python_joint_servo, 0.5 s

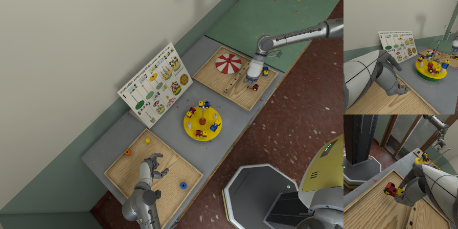R joints 40 74 -58 102 117 -62 -82, 498 -356 75, -1 3 -100, -22 98 3, 8, tips 16 32 134, 17 65 135, 7 48 70, -11 45 61. L joints 18 70 -26 105 116 -41 -8, 568 313 173, -15 -64 -75, -89 41 -18, 31, tips 13 -18 134, 17 -84 135, 7 -47 80, -11 -44 71. Torso joints 821. Base. Camera 340 355 1013, 38 -27 -89, -75 -65 -13
right.servo_j([0.691, 1.284, -1.007, 1.775, 2.042, -1.083, -1.439])
right.gripper.move(0.008)
right.move_thumb(0.016, 0.032, 0.134)
right.move_index(0.017, 0.065, 0.135)
right.move_middle(0.007, 0.048, 0.070)
right.move_ring(-0.011, 0.045, 0.061)
left.servo_j([0.323, 1.226, -0.454, 1.841, 2.017, -0.722, -0.132])
left.gripper.move(0.031)
left.move_thumb(0.013, -0.018, 0.134)
left.move_index(0.017, -0.084, 0.135)
left.move_middle(0.007, -0.047, 0.080)
left.move_ring(-0.011, -0.044, 0.071)
torso.move(0.821)
base.move(0.000, 0.000, 0.000)

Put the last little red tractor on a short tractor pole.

right.servo_j([0.790, 1.229, -1.099, 2.025, 1.728, -0.787, -0.761])
right.gripper.move(0.000)
right.move_thumb(0.017, 0.046, 0.131)
right.move_index(0.019, 0.052, 0.131)
right.move_middle(0.007, 0.049, 0.068)
right.move_ring(-0.011, 0.046, 0.060)
left.servo_j([0.322, 1.226, -0.454, 1.840, 2.017, -0.721, -0.134])
left.gripper.move(0.032)
left.move_thumb(0.014, -0.018, 0.134)
left.move_index(0.017, -0.084, 0.136)
